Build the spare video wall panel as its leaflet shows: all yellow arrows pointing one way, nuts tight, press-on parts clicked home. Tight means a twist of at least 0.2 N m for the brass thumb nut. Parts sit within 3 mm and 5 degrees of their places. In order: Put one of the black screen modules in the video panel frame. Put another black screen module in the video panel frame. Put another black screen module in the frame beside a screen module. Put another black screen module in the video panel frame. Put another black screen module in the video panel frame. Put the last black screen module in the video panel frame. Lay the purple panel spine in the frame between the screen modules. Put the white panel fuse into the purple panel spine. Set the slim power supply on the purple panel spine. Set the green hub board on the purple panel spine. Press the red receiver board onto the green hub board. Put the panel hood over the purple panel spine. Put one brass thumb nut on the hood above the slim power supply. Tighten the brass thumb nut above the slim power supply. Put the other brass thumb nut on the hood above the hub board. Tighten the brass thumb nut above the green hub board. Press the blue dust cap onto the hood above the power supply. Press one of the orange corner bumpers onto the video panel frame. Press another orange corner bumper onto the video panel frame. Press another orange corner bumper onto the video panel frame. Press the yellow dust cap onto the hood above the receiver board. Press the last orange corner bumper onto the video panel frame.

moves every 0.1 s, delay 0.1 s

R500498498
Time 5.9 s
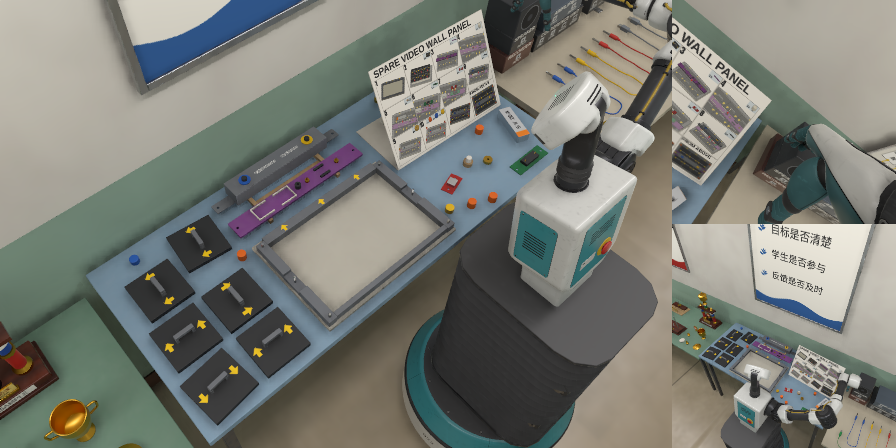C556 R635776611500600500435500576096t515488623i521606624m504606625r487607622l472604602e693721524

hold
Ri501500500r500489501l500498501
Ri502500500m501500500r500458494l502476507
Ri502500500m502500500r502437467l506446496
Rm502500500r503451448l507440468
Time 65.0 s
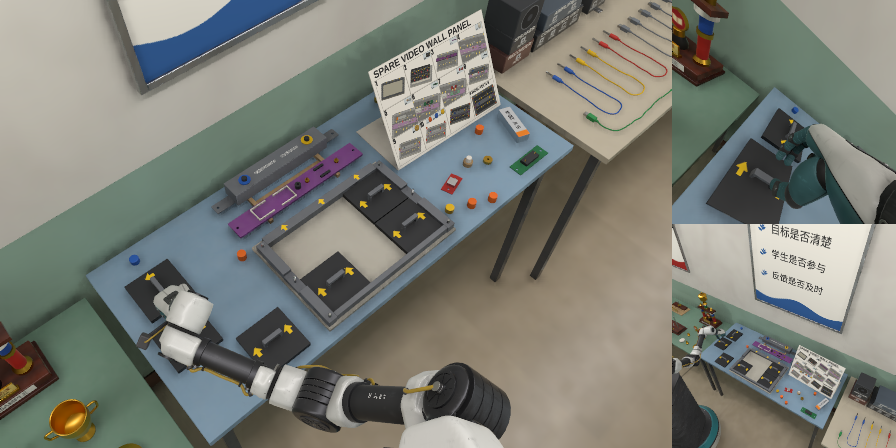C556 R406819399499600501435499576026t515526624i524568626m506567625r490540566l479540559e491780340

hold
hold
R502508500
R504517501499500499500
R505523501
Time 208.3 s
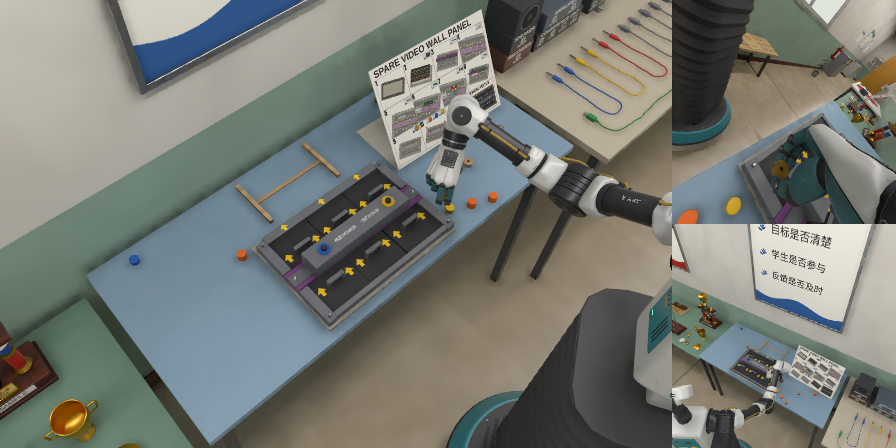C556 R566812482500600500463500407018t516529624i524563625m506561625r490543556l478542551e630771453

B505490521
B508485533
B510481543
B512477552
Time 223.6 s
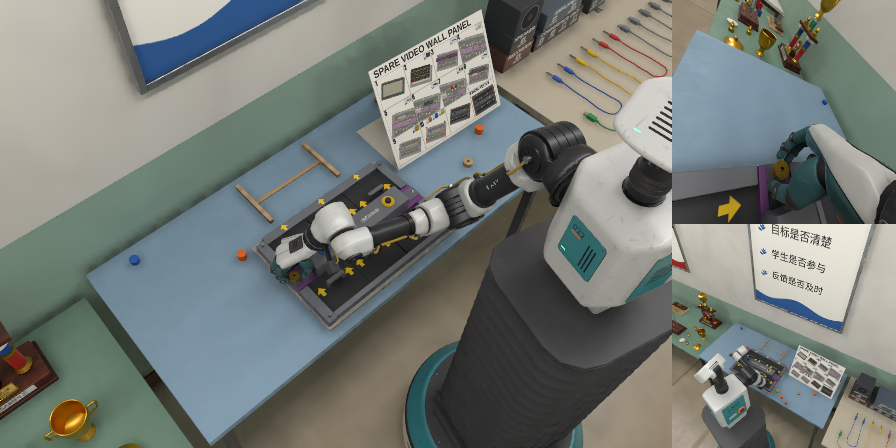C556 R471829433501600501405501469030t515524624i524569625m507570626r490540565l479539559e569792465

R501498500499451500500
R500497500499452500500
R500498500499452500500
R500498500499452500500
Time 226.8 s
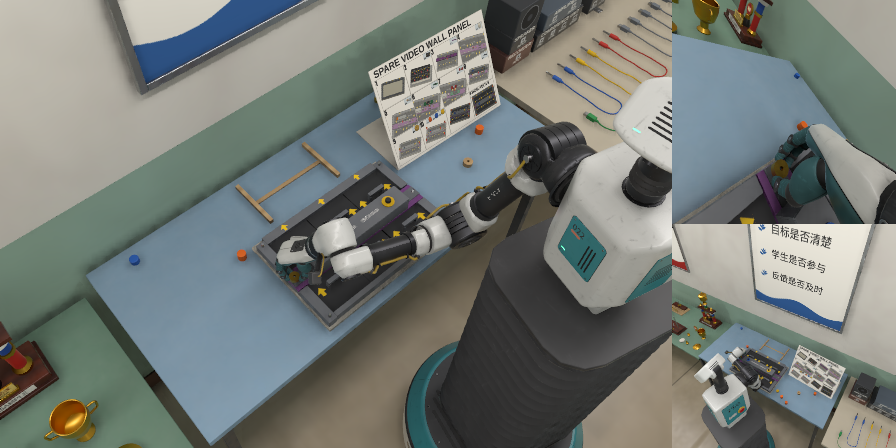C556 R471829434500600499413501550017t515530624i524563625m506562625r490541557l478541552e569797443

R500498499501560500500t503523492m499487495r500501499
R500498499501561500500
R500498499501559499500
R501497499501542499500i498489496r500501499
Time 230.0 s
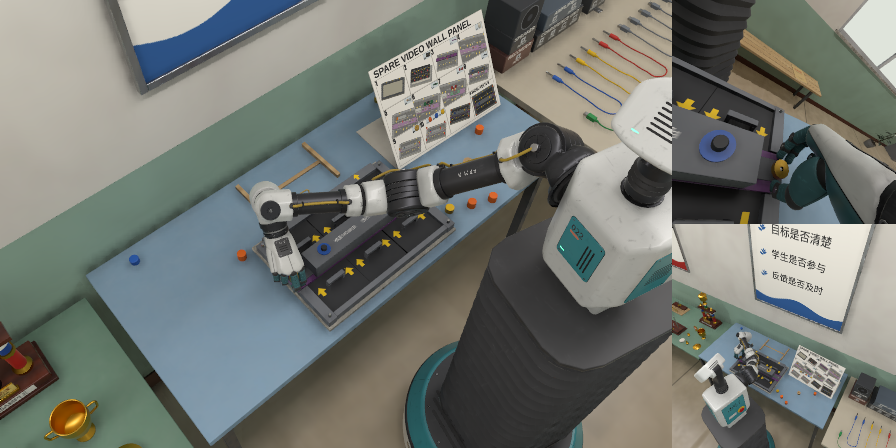C556 R471829433500600500540500408030t515524624i523569625m506570625r490541566l479540559e536772453

hold
Rt500503500i500498500m501498500
Rt500505500i500496500m501490500
R501498499500501500500t500505500i500495500m500496500
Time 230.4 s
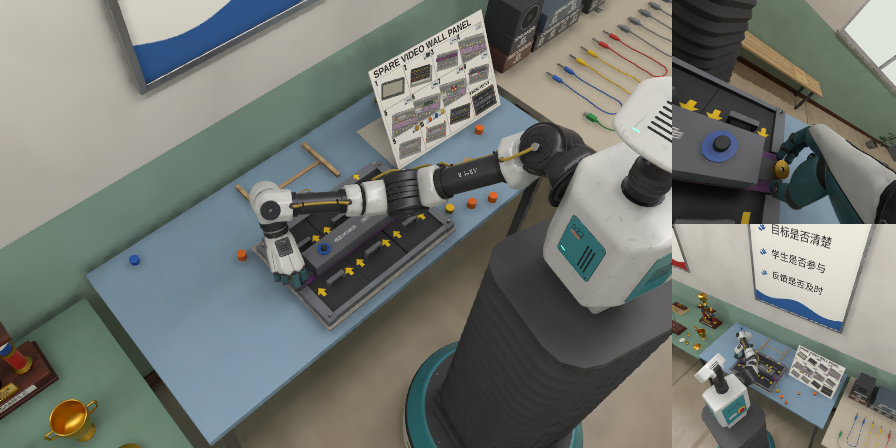C556 R471829434500600500540500408025t515527624i523567625m507567625r490541566l479540559e536772453

R502498499500504500500t500505500i500495500m500495500
R502498500500507500500t500500499i500495500m500501500
R502499500500520500500t501507498i500497499m500496499
R501499501500536500500t502518494i499493497m499491496r500500497l500500498
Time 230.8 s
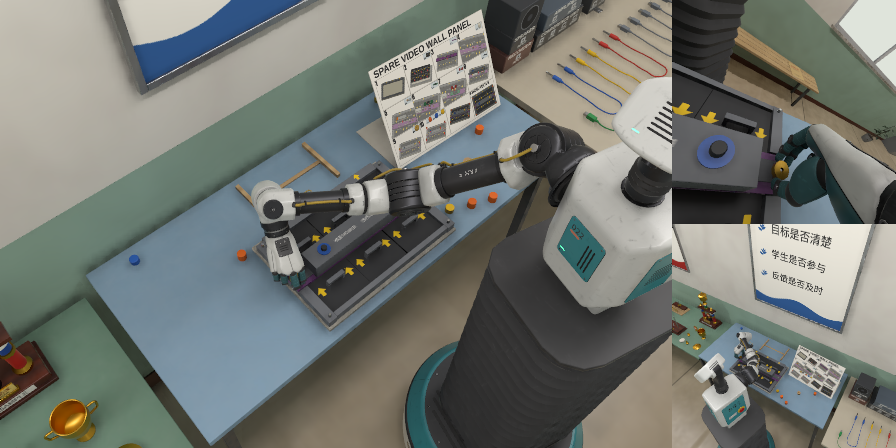C556 R471829433500600500526500404021t514528624i524564626m507564625r490541566l479540559e540775457

R502498501500546500500t504525491i498490496m499488495
R502498500500549500500t504526491i498488496m499488495r500500497l500500497
R502497499500549501500t505524492i498487496r500500497
R502497499500548501500l501501498
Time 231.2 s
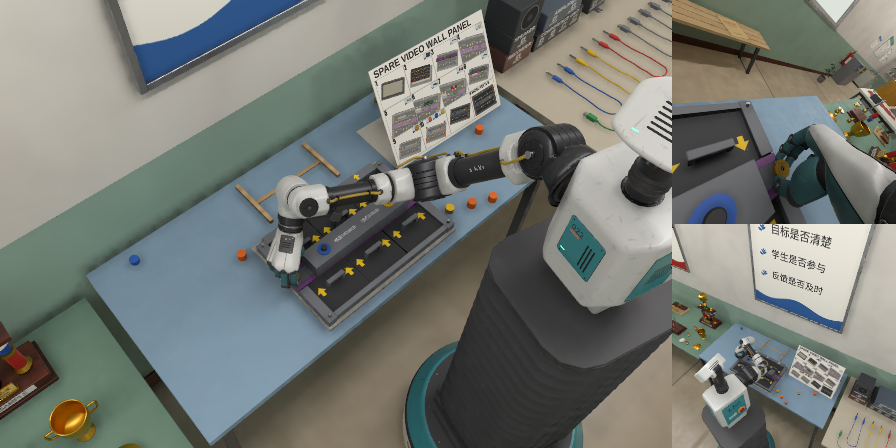C556 R471829434501600501460501408017t513531624i524564625m506563625r491541562l479540556e556782472

R501498498500548501500r499500497l501501498
R501498498500548501500i497486495l500501498
R501498498500550501500r500501497l500500498
R501498499500552501500
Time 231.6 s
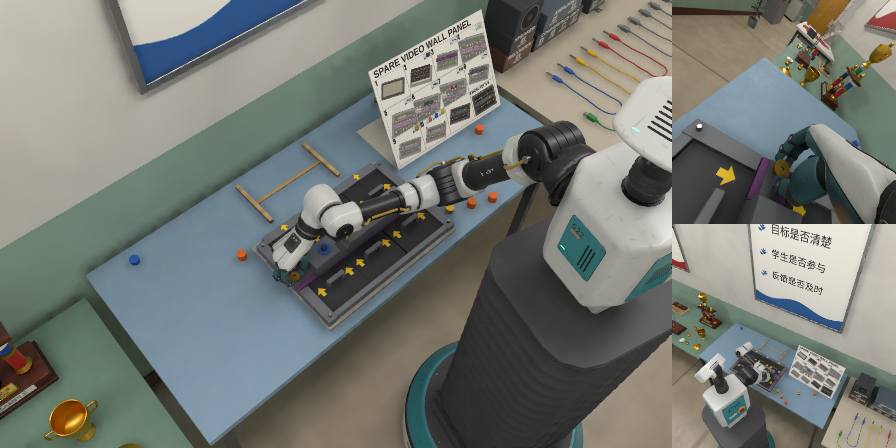C556 R471829434501600500410501456017t514531624i524564625m505563625r490541559l479541553e568790469

R501498499501554500500r500501498l500501498
R501498499501557500500
R500498499501559500500
R500498499502559500500r500501499l500500499
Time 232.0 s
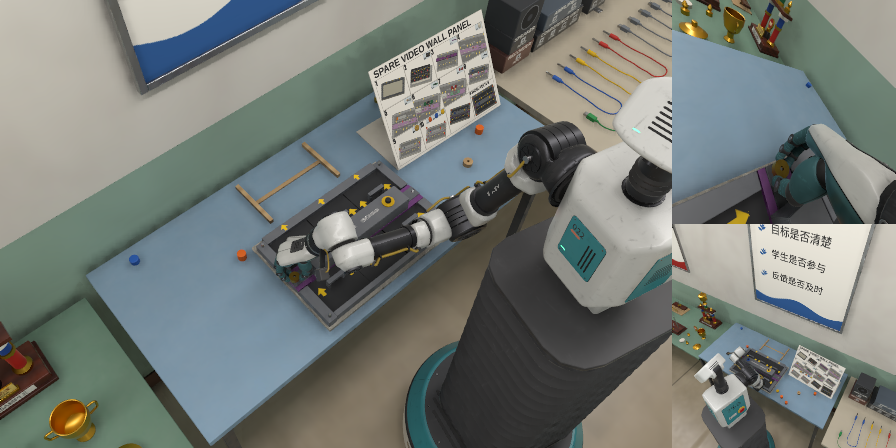C556 R471829434501600499406501534017t515531624i523564625m506562625r490542557l478542552e570797448

R500498499502560500500
R500498499502560500500
R500498500501561500500
R501498500501558499500
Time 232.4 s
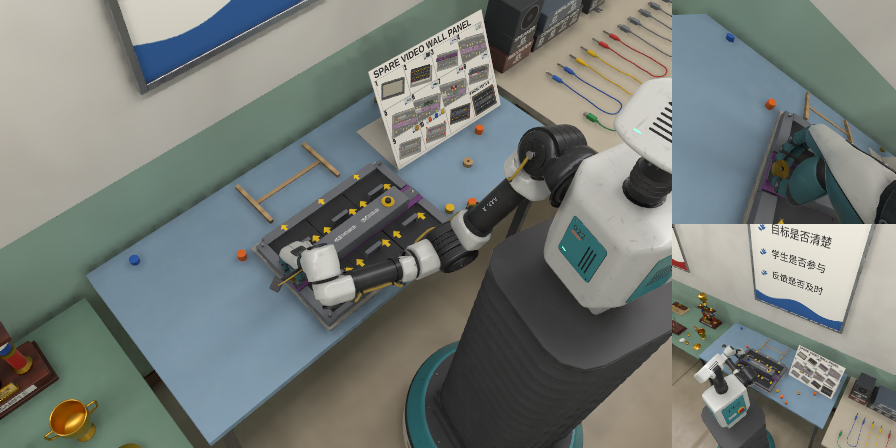C556 R471829433500600499465501594017t514531624i523564625m505562625r490542556l478542551e558792429

R501497500502538499500
hold
R502497500501503500500
R502497500500501500500
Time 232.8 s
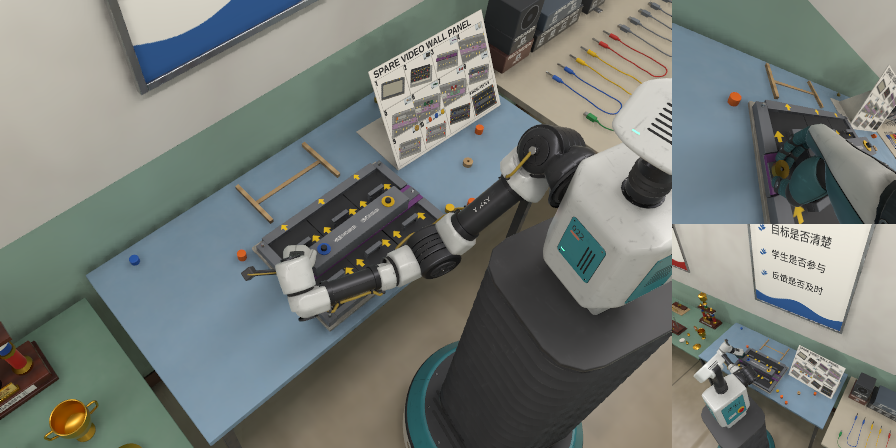C556 R471829433500600500498500600017t514531624i523564625m505562625r490542556l478542551e551786424

hold
Rt503522492i498488496m500491496r499501499
R501497500500497500500t502512496i499493498m500495498
R501498500500492500500t500501500i500499500m500499500r500499500
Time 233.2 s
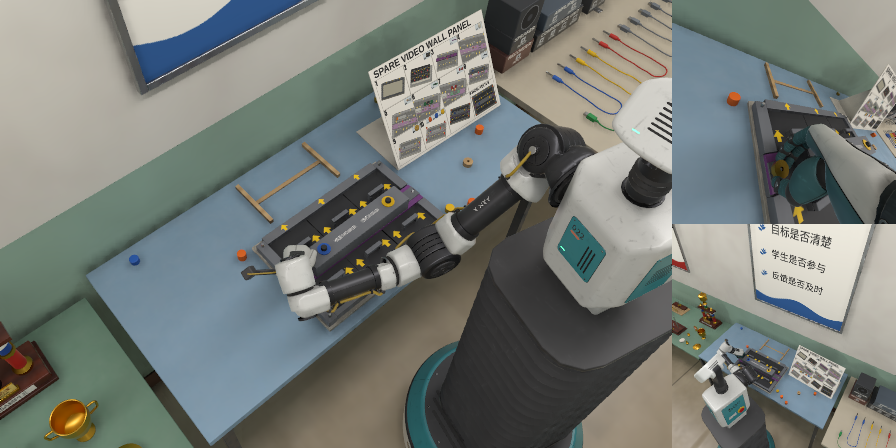C556 R471829433501600500497500600018t515530624i523564625m506562625r490543556l478542551e551787424

R501498500500480500500t500498500i500502500m500502500r501499501
R501498500500461500500t500497500i500504500m500504500
R501498500500447500500t500497500i500504500m500505500
R502498500500442501500i500502500
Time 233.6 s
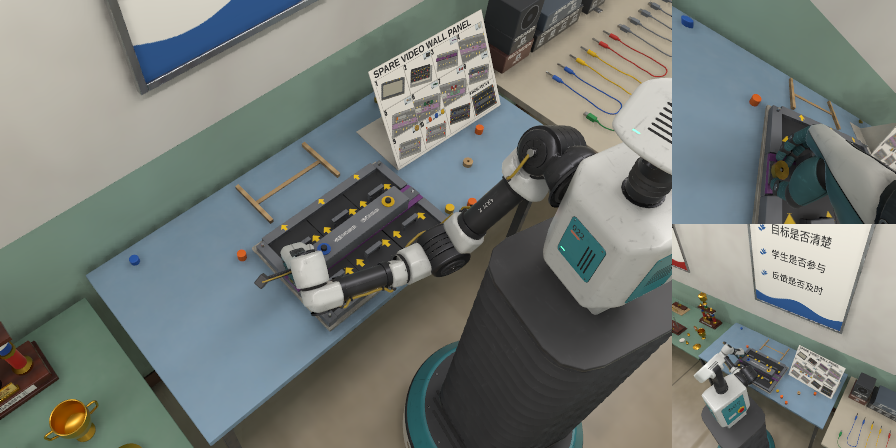C556 R471829434501600500449501586026t515526624i523568625m505566625r491542556l478542551e561794431

R502498500500441501500t500498500
R501499499499441500500m500501500r500499502l500499502
R500499499499442500500m500501500l500499503
R501498499499443500500i500501500m501501500r499499506l500500504
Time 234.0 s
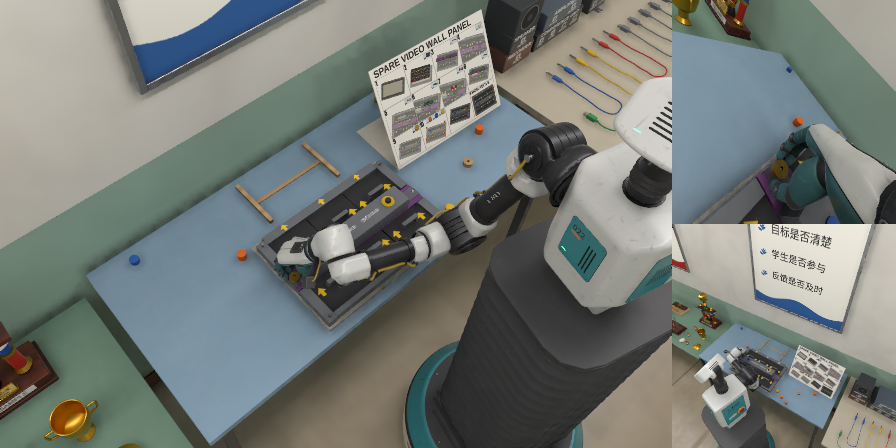C556 R471829434501600501402501519029t515524624i523568625m505568625r491541558l478541553e570797451

R501498499499445500500m501501500r499499504l500500504
R501498498498449500500l500499502
R501498499498451500500r500500502l500500502
R501498499499451500500r500500502
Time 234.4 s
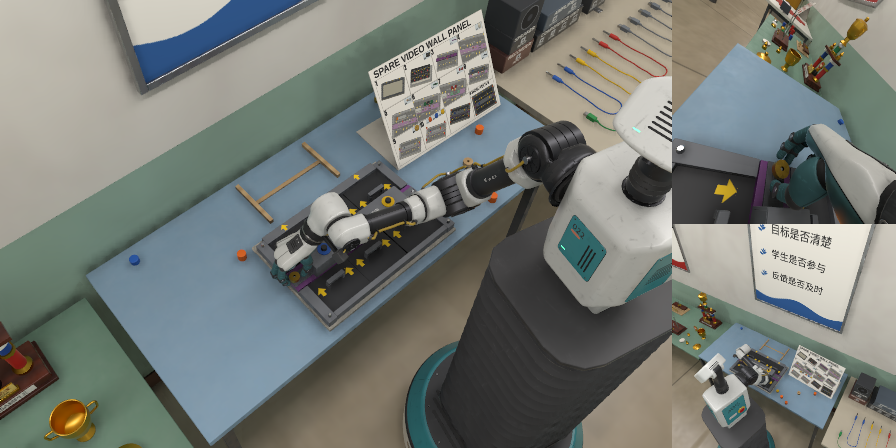C556 R471829434500600501416501446030t515524624i523569625m506569625r490540562l478540556e567789470

R500498499499452499500r500500502l501500502
R500498500499453499500r500500502
R500498500498452499500r500500502
R501498500499451499500l500499501
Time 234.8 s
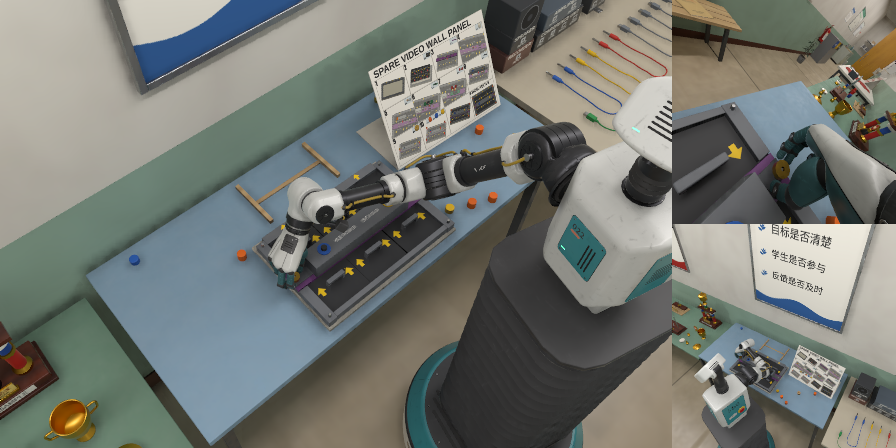C556 R471829434500600501470501405030t515524624i523569625m506569625r490540565l478540558e554781470

R501497498499452499500
R501497498499452499500
R501497498499461499500l501500501
R502497498500479499500
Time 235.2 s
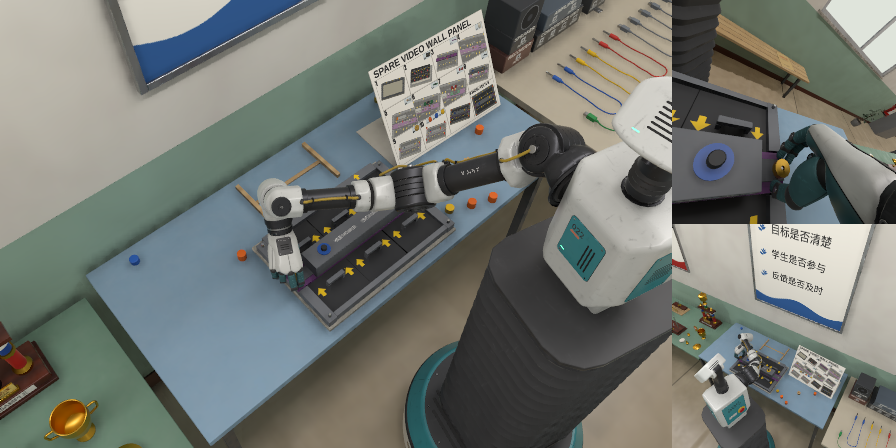C556 R471829434500600499535500406030t515524624i523569625m506569625r490540566l478539559e538773454

R503497499
hold
hold
Rt500505500i500496500m500495500
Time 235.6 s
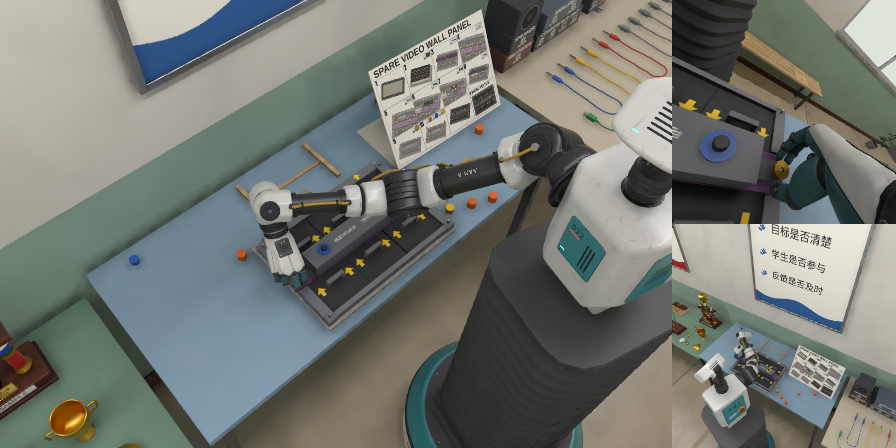C556 R471829434500600500540500408030t515524624i523569625m506569625r490540566l479539560e536772453

R501498499500502500500i500491500
R501498499500505500500t500505500i500496500m500495500
R502498500500510500500t500499500i500495500m500495500
R502498501500525500500t500506498i500498499m500497499
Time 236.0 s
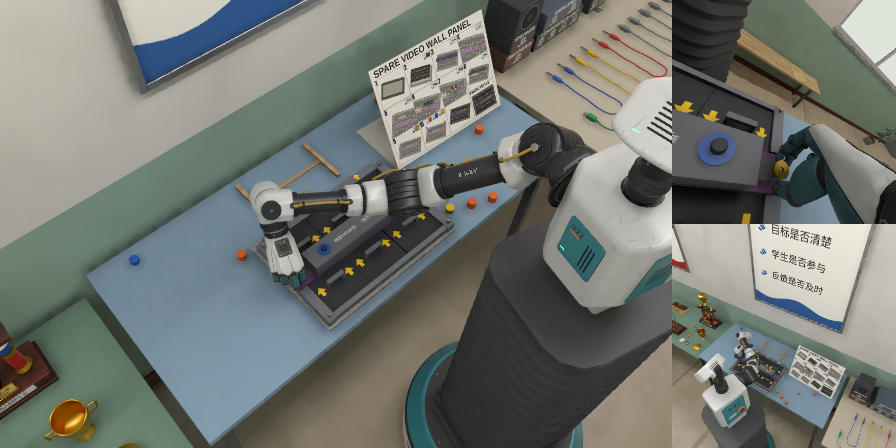C556 R471829433501600500533500406022t515527625i524564625m507564626r490540566l479539560e538774455

R502498501500540500500t502516495i499494498m499494497r500500497l500500498
R502498501500547500500t503525492i498490497m499490495
R502498500500548501500t504525491i498488496m499487494r500500497l501500497
R501498499500548501500i498486495m500486494r500500497
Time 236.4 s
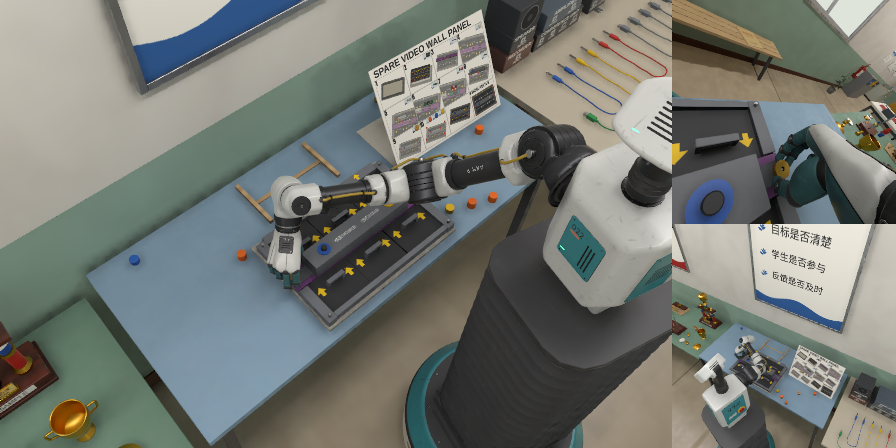C556 R471829434501600501471501404017t514531624i524563625m506564625r490540563l479539557e553781470

R501498499500548501500l501500498
R501498499500548500500r500500497l500500498
R501498499500549500500l500500498
R501498499501551501500r500501497l500500498
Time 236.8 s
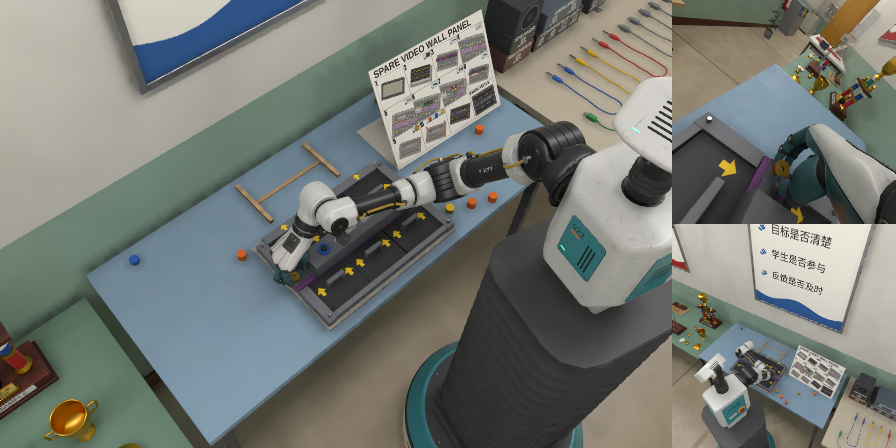C556 R471829434502600500417501445017t515531624i525563625m506564625r490540560l479540554e566788471

R501498499501553501500
R501498499501555501500t504524491r500501498l500501498
R500498499501556500500
R500498500501559500500
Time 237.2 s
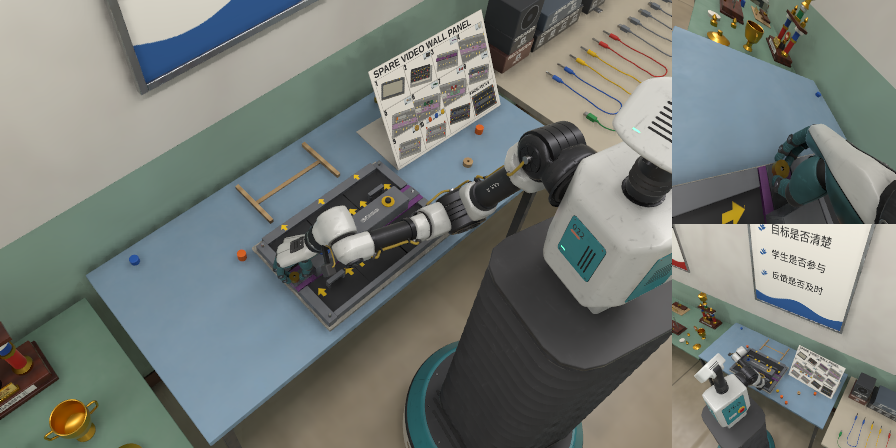C556 R471829433501600499402501519017t515531624i525563625m506564625r490541558l478540552e571797452

R501498500502560500500r500501499l500501499
R501498500502560500500
R500498500501560499500t502523492m499488495l500501499
R501498500501560499500i497487496r499501499
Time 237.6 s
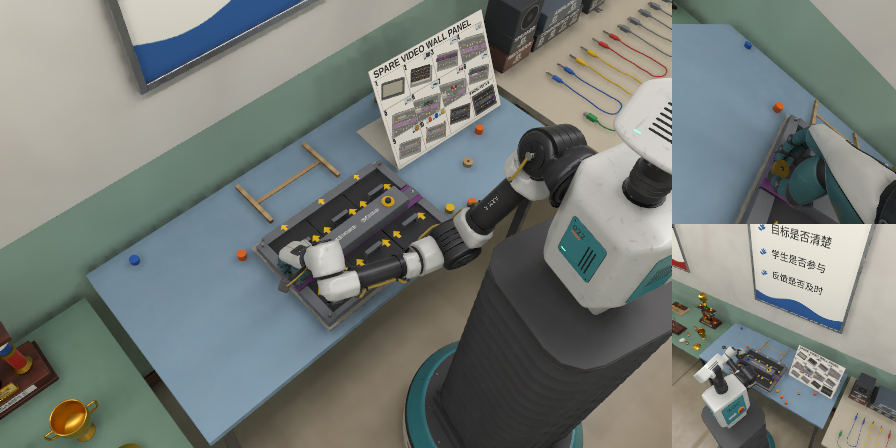C556 R471829433500600499451501587017t516531624i525562625m506563625r490542557l478542551e561794431

R501498500502553500500t503525491
R502497500502531500500
R502497500
Rt503521492i497489496m500490495
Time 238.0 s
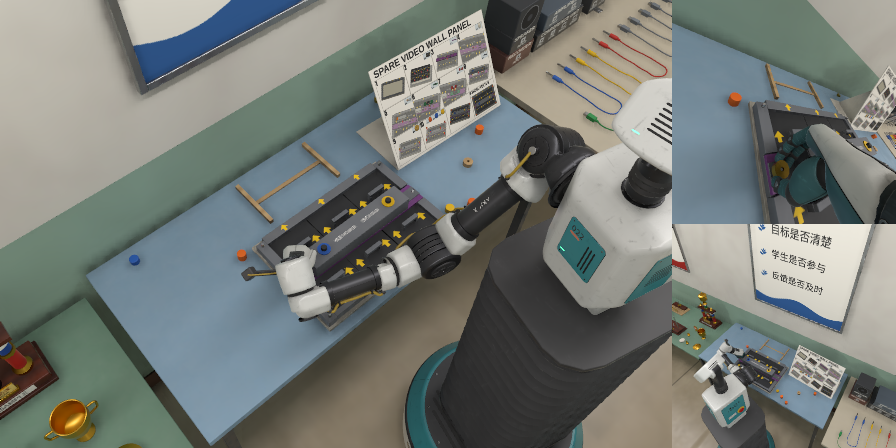C556 R471829433500600500499500600017t515530624i524562625m505562625r490543556l478542551e550786424

R502498500500500500500t503524491i497488495m500489495
hold
Rt502522492i498488496m500490496
R502497500500495500500t501510497i499495498m500496498
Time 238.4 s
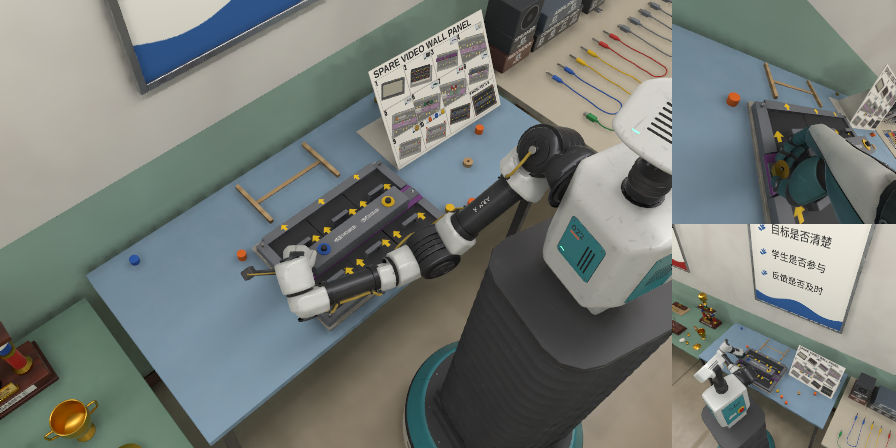C556 R471829433500600500499500600017t516530624i524563625m505562625r490543556l478542551e550786424

R502497500500489500500t500499500i500501500m500501500
R501498500499474500500t500497500i500502500m500502500
R501498500499455500500t499496500i500504500m500504500
R501498500500444500500t499496500i500504500m500504500
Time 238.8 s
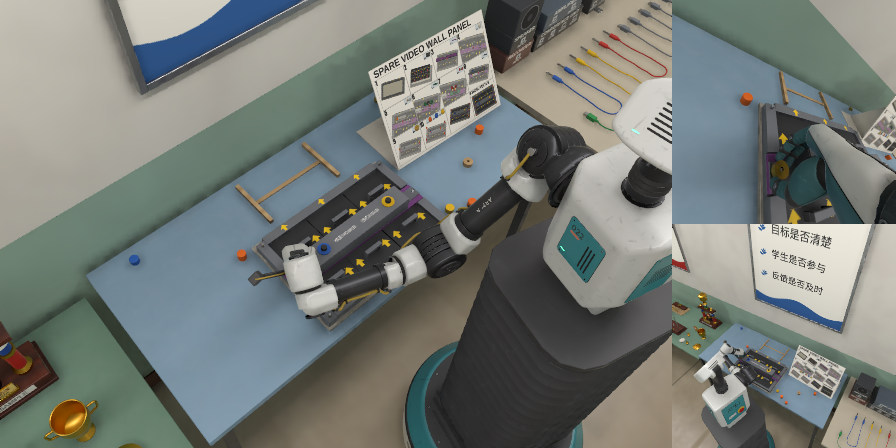C556 R471829433501600500463501593024t516526624i524565625m505565625r490543556l478542551e558792429

R502498500500441500500
R501498500499441501500r500498502l500499501
R501498499499440501500m501501500r500498506l501498505
R501498498499441501500i500501500r500500505l500499503
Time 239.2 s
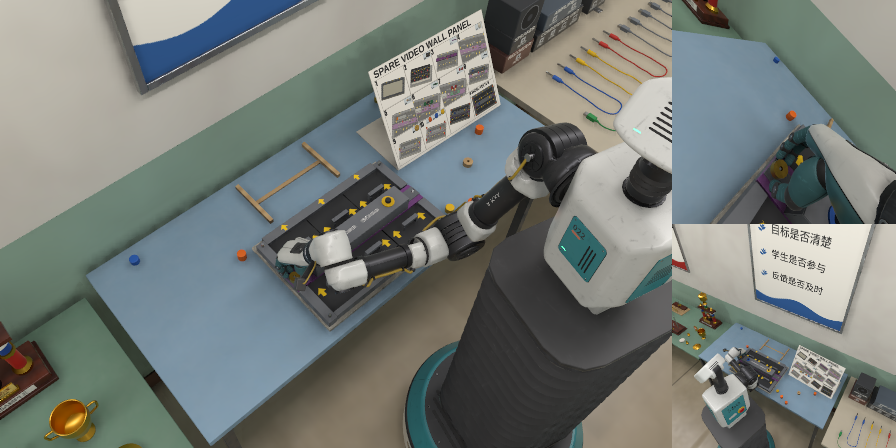C556 R471829434501600500406501534029t516524624i524569625m506568625r490541558l478541553e570797447

R501498498499443501500r500500503l501498503
R501498498499446500500t499500500m500501500r500500502l501499504
R500497499499448500500r500500502
R500497499498450500500r500500502
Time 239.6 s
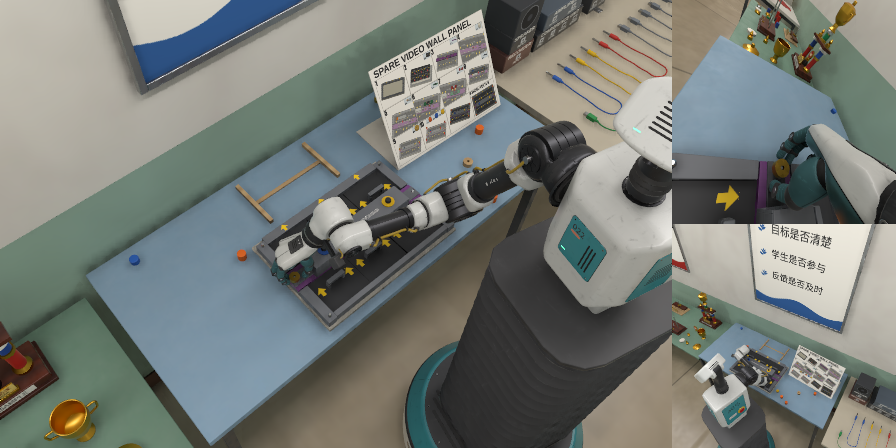C556 R471829434501600501410502457030t515524624i524569625m506569625r490541563l479539558e568791468

R500497499498451500500r500500502l500500502
R500497498498453500500r500500502
R500497498499453500500
R501497499499451500500r500499501
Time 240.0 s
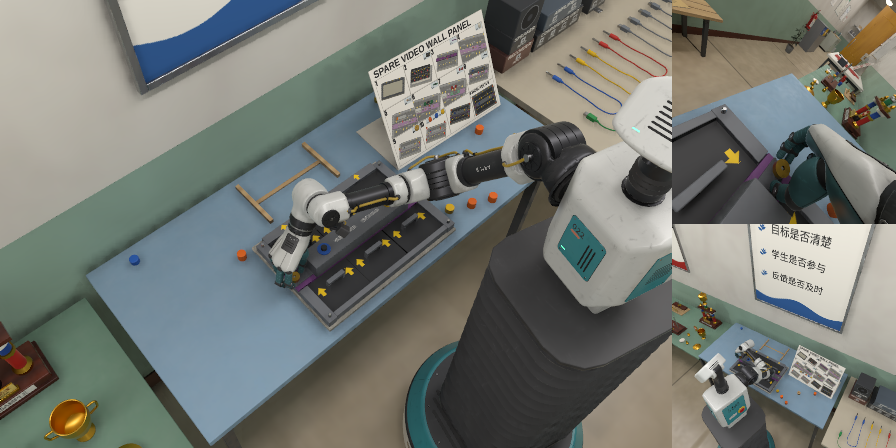C556 R471829434501600501457502410030t515524624i524569625m506569625r490541565l478539560e557783472

R501497499498450500500
R500497499499451500500
R500497498499452500500
R502497497499466499500
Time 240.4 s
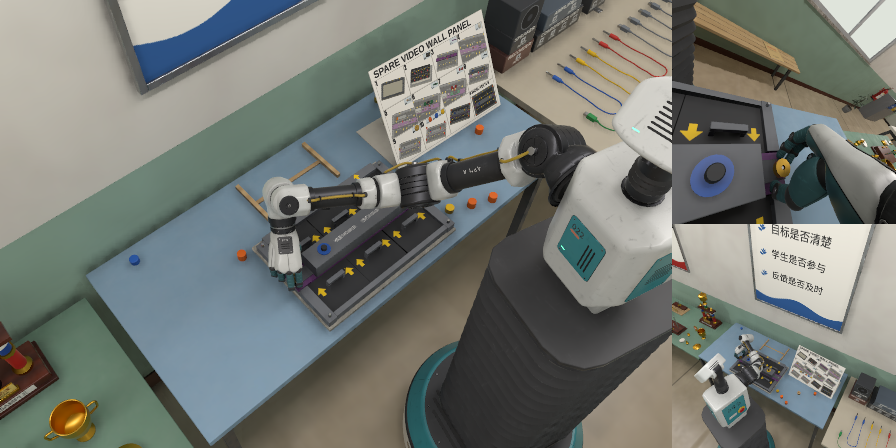C556 R471829434500600500527500404030t515524624i524569625m506569625r490540566l478539560e540775457

R503497497500484499500
hold
R502497500
hold
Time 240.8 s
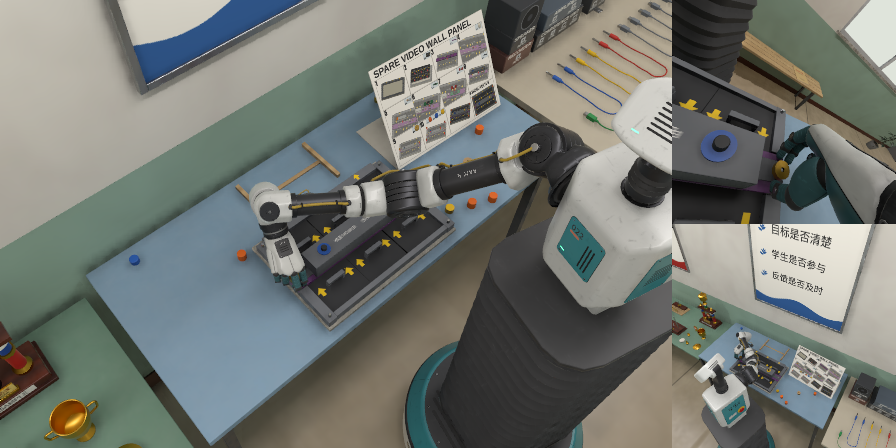C556 R471829434500600500540500408030t515524624i524569625m506569625r490540566l478539560e536772452

Rt500505500i500493500m500495500
R501497499500501500500i500491500
R501497499500502500500i500495500m500495500
R501497499500505500500t500499500i499500500m500495500
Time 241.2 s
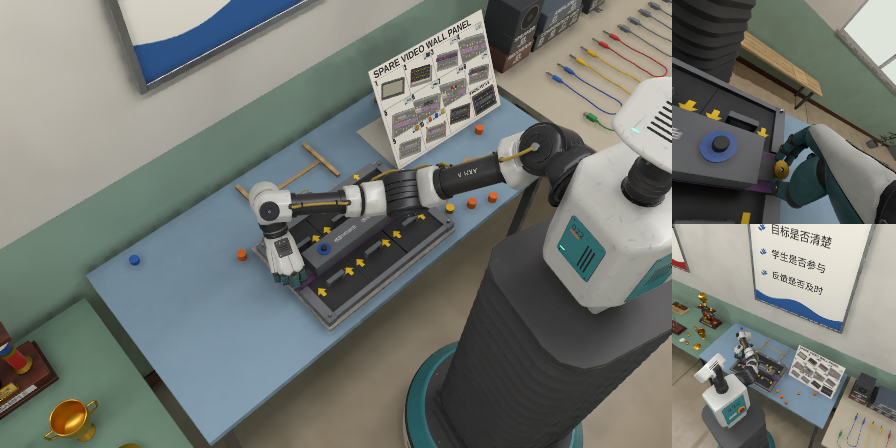C556 R471829433501600500539500408022t515527624i524564626m506565625r490540566l478539560e536772453

R501498500500512501500t500503499i499498499m500499499
R501498500500528501500t501513497i499493498m500496498r500500498l500500498
R502498500500542500500t502523493i499488497m500492496r500500497l501500497
R502498500500548500500t503526491i498486495m499489495r500500497
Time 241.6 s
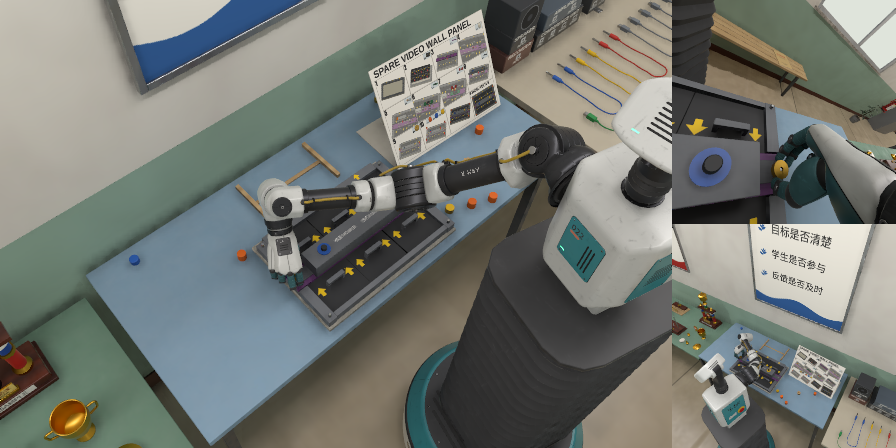C556 R471829434501600501502501400019t514529624i524563625m506564625r490540564l479539558e546778463

R501498499500548501500m499488495r500500497l501501497
R501498499500549501500t504525491i497486495m499487495r500500497
R501498499500548501500r500500497l501501498
R501498499500548501500t505525491r500501497l500500498
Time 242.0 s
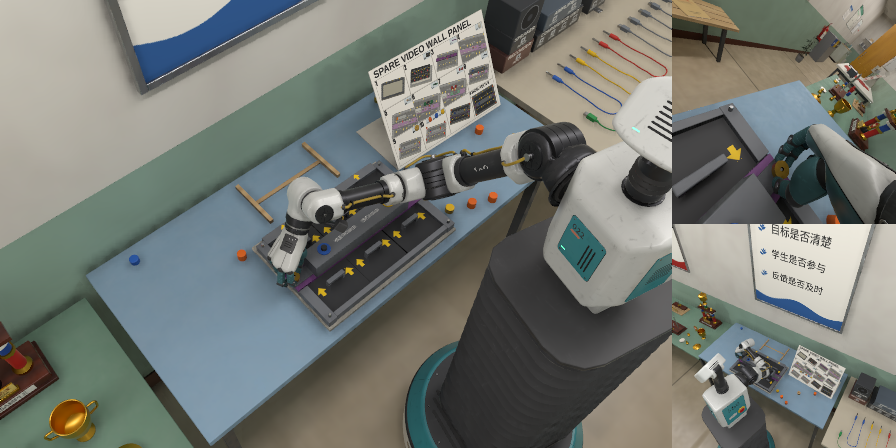C556 R471829433501600501438501422018t514530624i524562625m505563625r490540560l479540555e561785473

R501498499500549501500
R501498499500551500500r500501497l500500498
R500498499500553500500
R500498499501554500500
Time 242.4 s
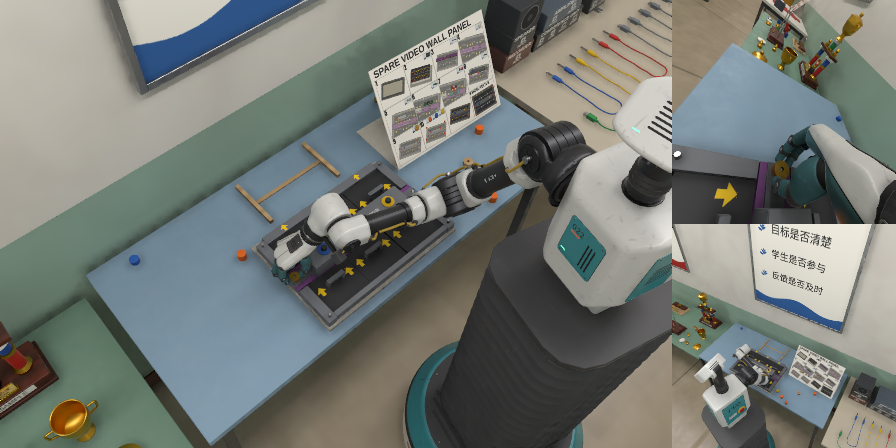C556 R471829433501600499401501483018t515530624i523562625m505563625r490541557l479540552e570794462

R501498499501557500500r500501499l500501499
R501498499501558500500
R501498499501559499500
R501498499501560499500t503526490r499501499l500501499
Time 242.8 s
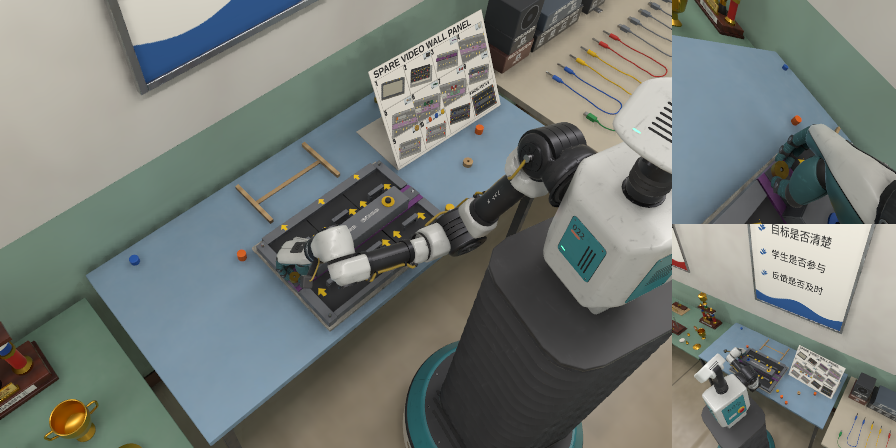C556 R471829433500600499421501562018t515530624i523562625m505563625r490542556l478541551e567797439

R501498500501561499500
R501498499501560499500
R501498500501549499500
R501498500501527499500
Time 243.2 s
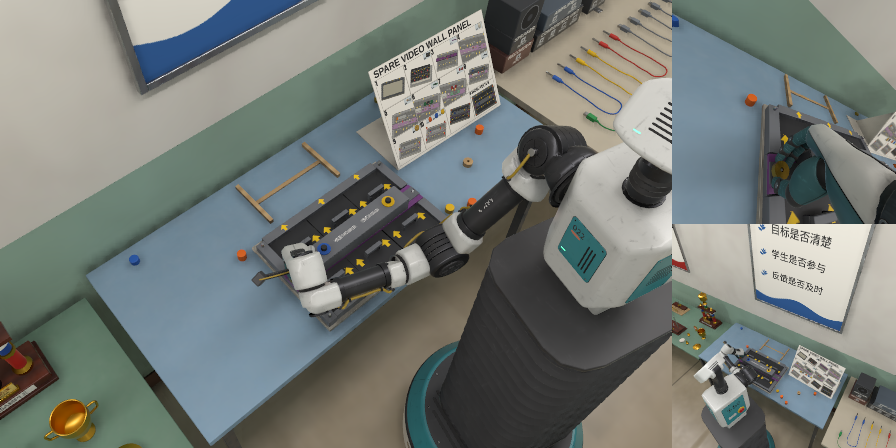C556 R471829433499600500491500600017t514530624i523562625m505563625r489542556l478542551e552788425

R502497500
hold
hold
R502498499500495499500t503521493i499489497m500491496
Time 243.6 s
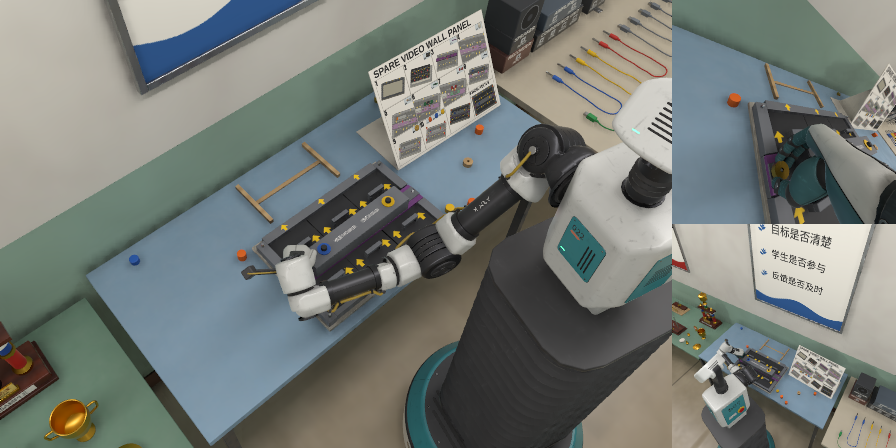C556 R471829433500600500498500600018t514529624i523562625m505563625r489542556l478542551e550786424

R502498499500486499500t501508498i500496499m500496499
R501498500500468500500t500499500i500501500m500501500
R501499500500451500500t499497500i499503500m500503500
R502498500500443500500t499496500i499505500m500505500
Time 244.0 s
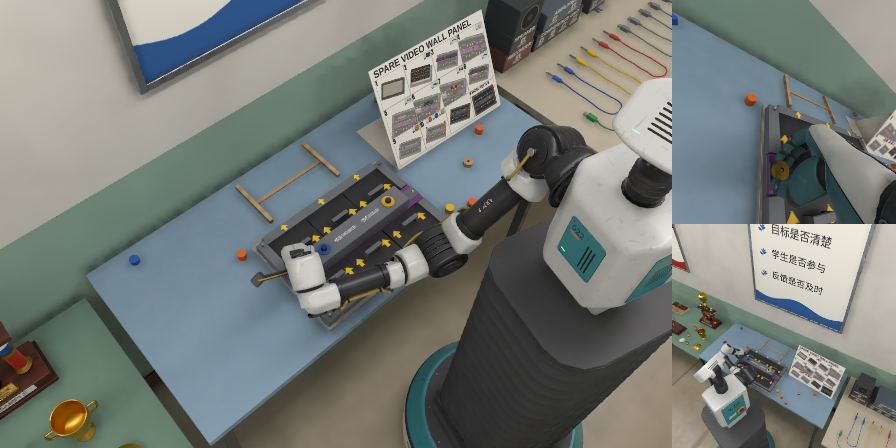C556 R471829433500600500457500590022t515527624i524564626m505564625r489542556l478542551e559793429

R502499500500441500500t500497500i500506500m500505500r500498503l500499501
R501498499499441500500m501503500r500498506l501498505
R501498499499441500500r500499505l501499504
R501498499499443501500t501500500l501499506
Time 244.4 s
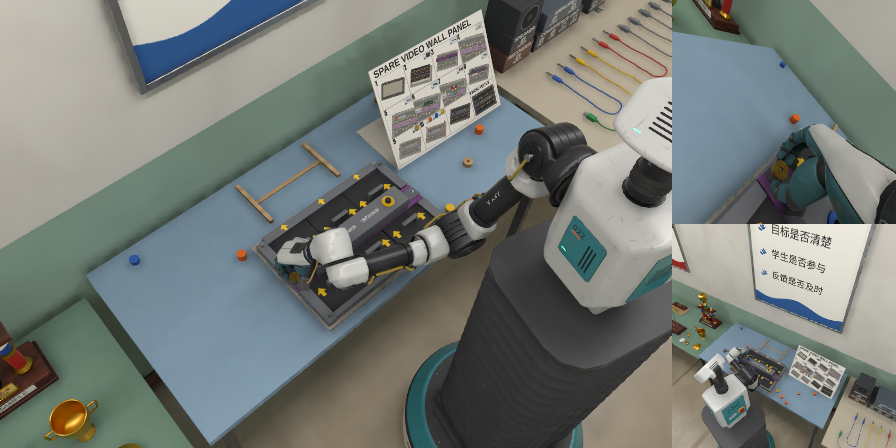C556 R471829434501600501404501526030t514524624i524570626m506569625r490540561l478540555e570797449

R501499499499445501500r500500502
R501499499499447500500l501499503
R501498499499450499500r500500502l500500502
R500498499499451499500r500500502l500500501
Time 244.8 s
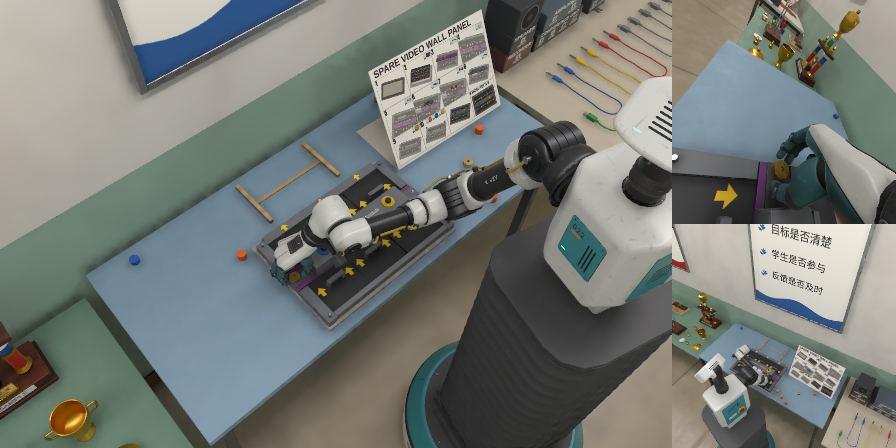C556 R471829434500600502412501452030t515524624i524570626m506569625r490540563l479539559e567790469

R500498499498452499500r500500502
R500498500498453499500r500500502
R500498500499453499500
R501498499499451500500
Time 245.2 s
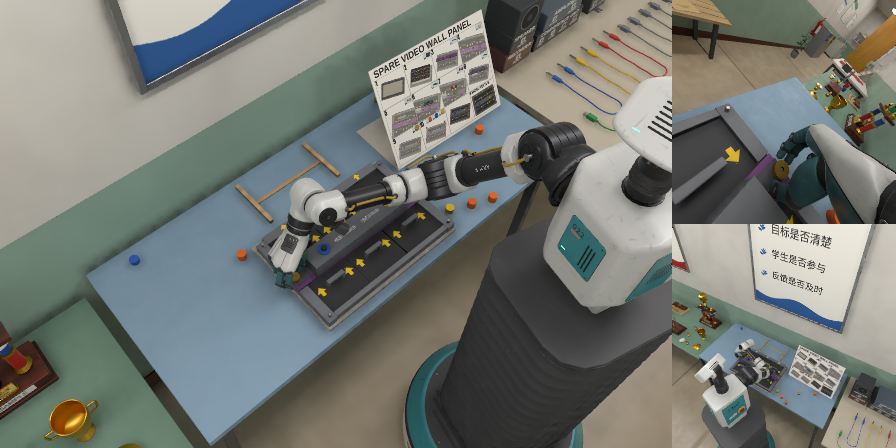C556 R471829434500600501464501407030t515524624i524570626m506569625r490540565l478539559e555782471

R501497498499452499500
R501497499499453499500
R501497499499456499500
R502497499500471499500
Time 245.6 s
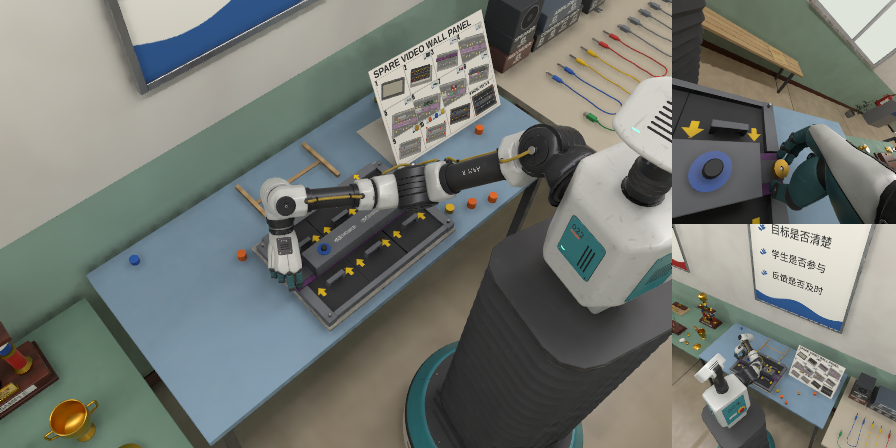C556 R470829434500600500529500404030t515524624i524570626m506569625r490540566l478539559e539774456

R503497498500487499500
hold
hold
hold
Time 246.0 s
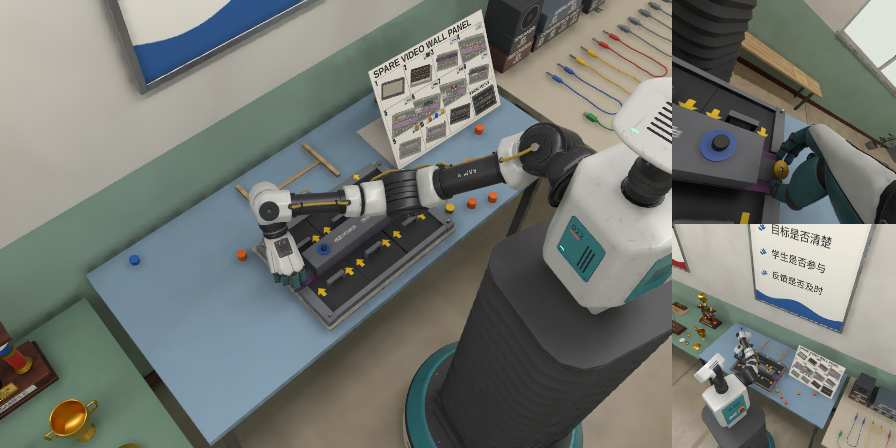C556 R471829433500600500540500408030t515524624i524570626m506569625r490540566l478539559e536772452

R501498499500501500500t500505500i500495500m500495500
R501498499500502500500
R501498500501505500500t500505500i500494500m500495500
R502498500501510500500t500499500i500494500m500495500
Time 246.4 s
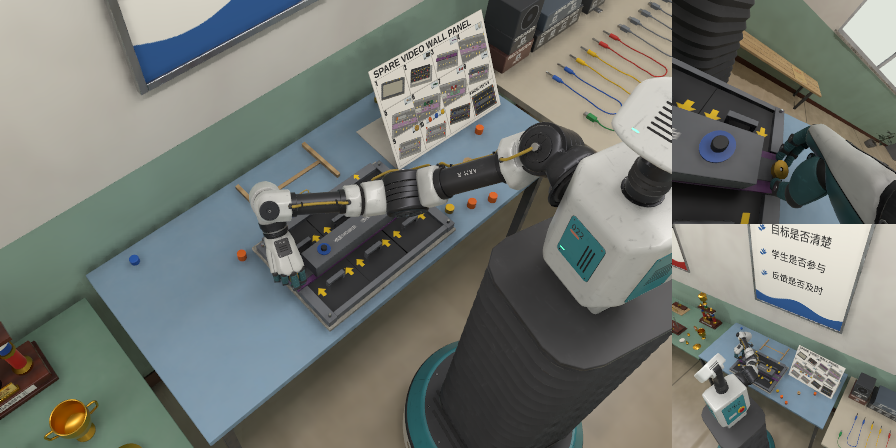C556 R471829433501600500537500407022t515527625i524565626m506564625r490540566l478539559e537773453

R502498500500525501500t500507498i500497499m500497499
R502498500500540501500t502517495i499493497m500494497r500500497l501500498
R502498501500547500500t503527491i498490496m500490495
R502498500499548500500t504526491i498488496m499488495r500500497l501500497
